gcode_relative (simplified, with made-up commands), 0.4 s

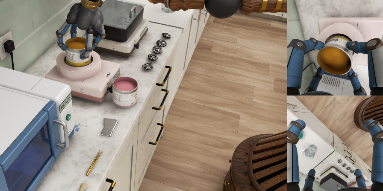R 558 -414 1231, 0 0 -100, 0 100 0, 195, tips 0 -110 179, 109 0 179, 0 109 179, -109 0 179. L 997 390 1024, 27 4 -96, -68 -70 -22, 87, tips 0 53 179, 53 0 178, 0 -54 179, -53 1 179. Camera 445 1401 1711, 21 -75 -63, -95 -32 6

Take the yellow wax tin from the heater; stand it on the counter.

T1 G91 G1 X-0.6 Y-0.1 Z0.2
T2 G91 G1 X0.1 Y-0.9 Z30.4 A0.0 B0.0 C0.0 S72.6
T2 M100 (index) 0.7 0.9 -0.4
T2 M100 (middle) 0.5 -1.2 0.6
T2 M100 (ring) -0.1 -1.3 -0.4
